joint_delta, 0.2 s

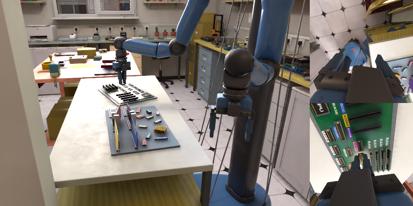R joints 35 15 84 0 -99 -132, 448 -469 65, 0 1 -100, 99 12 0, 14. L joints 29 -6 118 0 -111 25, 354 365 114, 1 1 -100, 81 -59 0, 94. Torso joints 805. Base. Camera 827 879 477, -37 -85 -37, -92 40 0

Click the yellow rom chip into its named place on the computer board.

R515519452498532485486 L501500500500500499500 B500500500
